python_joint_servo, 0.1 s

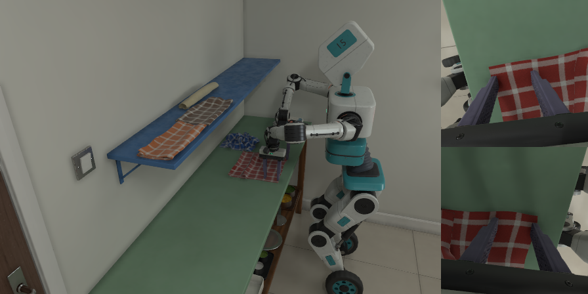R joints 100 20 -113 110 93 -68 4, 375 -49 14, 0 0 -100, -99 11 0, 58. L joints 105 44 -121 115 92 -67 -28, 400 192 14, 0 0 -100, 99 -11 0, 58. Torso joints 293. Base. Camera 207 1810 999, 25 -86 -44, -96 -26 -4
right.servo_j([1.744, 0.341, -1.970, 1.915, 1.615, -1.195, 0.073])
right.gripper.move(0.058)
left.servo_j([1.834, 0.759, -2.111, 2.014, 1.598, -1.168, -0.481])
left.gripper.move(0.058)
torso.move(0.293)
base.move(0.000, 0.000, 0.000)

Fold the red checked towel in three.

right.servo_j([1.737, 0.337, -1.974, 1.907, 1.610, -1.191, 0.071])
right.gripper.move(0.052)
left.servo_j([1.823, 0.757, -2.111, 2.000, 1.602, -1.161, -0.493])
left.gripper.move(0.052)
